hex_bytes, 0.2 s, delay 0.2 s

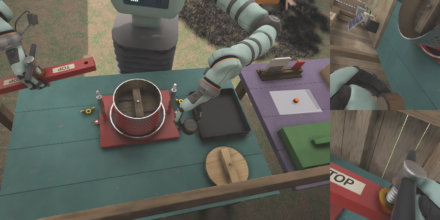R -300 525 395, 41 91 5, 12 0 -99, 8, tips 11 28 101, 20 51 102, 3 46 103. L 132 570 304, 15 91 -39, 93 0 36, 37, tips 13 -15 104, 18 -63 105, 3 -66 105. Base. Camera 775, 9 85 52, 99 -10 0

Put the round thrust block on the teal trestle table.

800800800800800800FFF8147FF8018008008008008008008EE805A28800800800B91800800800800800800800800800800800800
